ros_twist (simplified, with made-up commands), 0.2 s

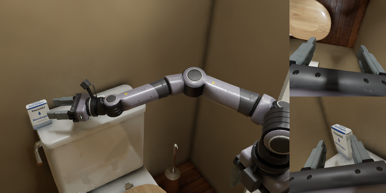R 654 -686 97, 82 -55 -13, -56 -83 0, 55. L 401 -42 247, 0 0 -100, 0 100 0, 94. Camera 774 152 835, -37 -66 -65, -87 49 0

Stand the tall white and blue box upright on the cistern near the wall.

right_twist: {linear: {x: 0.024, y: -0.089, z: -0.019}, angular: {x: 0.00, y: 0.00, z: 0.00}}
right_gripper: {position: 0.055}
left_twist: {linear: {x: 0.000, y: 0.000, z: 0.000}, angular: {x: 0.00, y: 0.00, z: 0.00}}
left_gripper: {position: 0.094}
